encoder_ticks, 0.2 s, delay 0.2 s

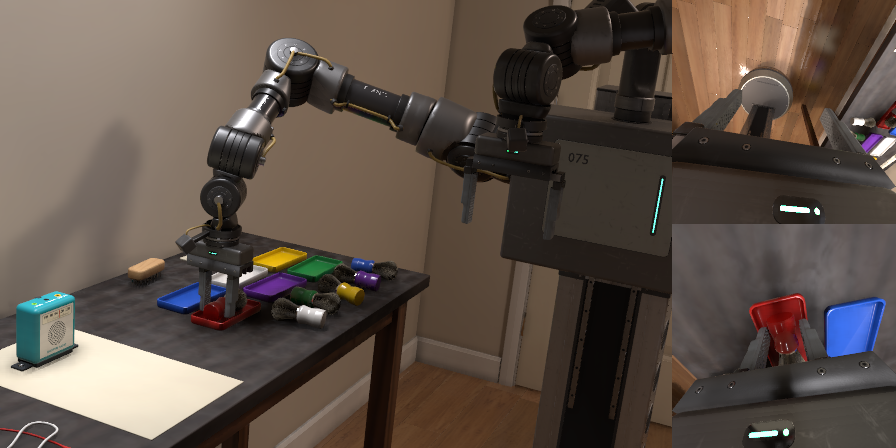R joints -36 113 5 100 -55 12 112, 386 -607 28, 0 0 -100, 1 -100 0, 42. L joints 142 -14 -116 83 -54 54 -167, 449 -86 301, 0 0 -100, 0 -100 0, 110. Torso joints 651. Camera 1731 254 622, -87 -42 -26, -45 89 9
1634,3329,2109,3184,1426,2189,3322,42,3659,1885,726,2987,1435,2665,148,110,651

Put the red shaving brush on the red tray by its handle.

1649,3330,2105,3188,1417,2193,3322,39,3659,1886,727,2988,1435,2665,149,110,651
